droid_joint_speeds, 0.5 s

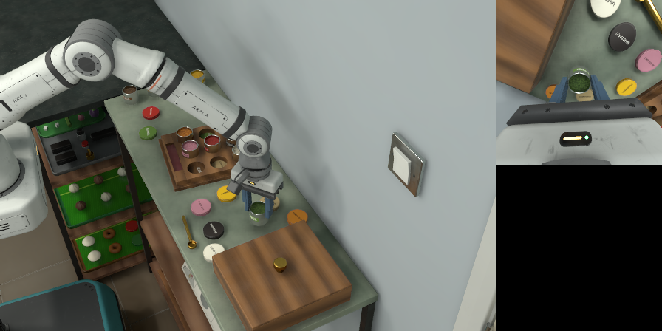R joints 26 52 77 0 50 -69, 645 -287 62, 1 -1 -100, -68 73 -1, 43. Torso joints 544. Base. Camera 319 -1281 1186, 22 70 -68, 94 -33 -4

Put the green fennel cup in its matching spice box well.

[-0.24, -0.29, 0.32, 0.00, -0.02, 0.24, 0.70, 0.000, 0.000, 0.000, 0.000]
